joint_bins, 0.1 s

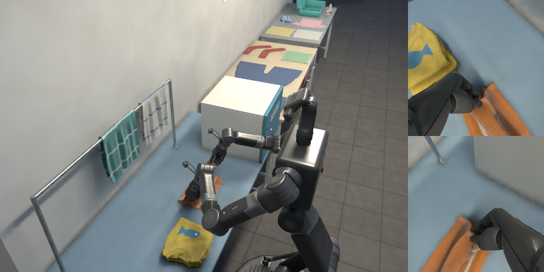R joints 26 32 -27 97 29 -88 117, 513 -233 117, 30 58 -76, 21 -82 -54, 0, tips 15 43 125, 22 54 127, 1 51 126, -12 47 122, -28 49 110. L joints 47 18 -64 90 30 -89 149, 511 29 117, 30 -57 -76, -20 -82 53, 0, tips 15 -39 126, 21 -54 127, 2 -50 126, -13 -47 122, -28 -50 110. Torso joints 393. Base. Camera -133 1226 1439, 35 -74 -58, -91 -42 -2

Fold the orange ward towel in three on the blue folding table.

128 128 128 128 128 128 128 0 128 128 128 128 128 128 128 128 128 128 128 128 128 128 128 128 128 128 129 127 129 128 0 128 128 128 128 128 128 128 128 128 128 128 128 128 128 128 128 128 128 128
